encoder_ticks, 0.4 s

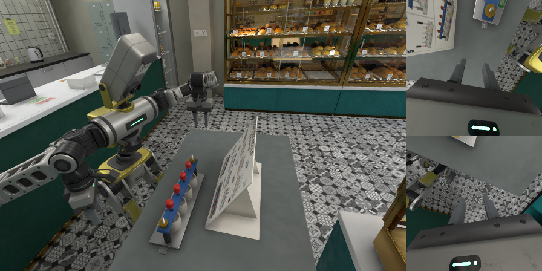R joints 98 88 -72 126 -74 111 -11, 294 -360 1043, 0 0 -100, 78 -62 0, 39. L joints 109 52 -78 122 -65 106 1, 326 184 1081, 0 0 -100, -96 -29 0, 39. Torso joints 381. Base. Camera 783 -521 1529, -46 72 -52, 86 51 -6
3158,3051,1233,3477,1205,3306,1921,39,3283,2639,1165,3436,1306,3253,2065,39,381,0,0,2048

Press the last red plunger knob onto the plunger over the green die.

done
